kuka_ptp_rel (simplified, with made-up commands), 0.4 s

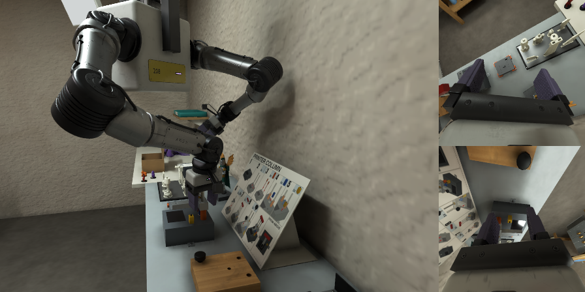R joints 52 43 -99 113 57 -68 -76, 322 -157 197, -13 10 -99, -47 -88 -2, 52. L joints 78 -14 144 141 -90 -59 65, 57 278 322, -65 -40 -64, -20 91 -37, 94. Torso joints 701. Camera 725 -807 505, -46 87 -18, 88 47 0

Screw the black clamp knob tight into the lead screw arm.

R: PTP_REL {A1 -2.52, A2 -0.02, A3 -4.07, A4 -9.01, A5 -9.67, A6 6.13, A7 -9.74}
